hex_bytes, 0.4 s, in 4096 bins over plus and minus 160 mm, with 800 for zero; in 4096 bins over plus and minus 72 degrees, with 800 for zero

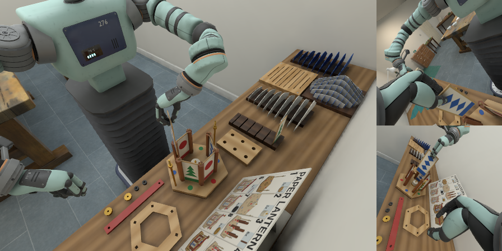R -290 399 171, 0 100 0, 100 0 8, 16, tips 13 20 104, 13 60 105, 5 36 62. L -77 375 368, -6 100 -2, 96 7 28, 0, tips 12 -34 104, 17 -45 106, 4 -45 105. Base. Camera 689, -5 74 67, 100 7 0

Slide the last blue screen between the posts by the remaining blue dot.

800800800800800800CDD8008008008008008008008008007FD7F68598017FC81DFE9800800800800800800800800800800800800
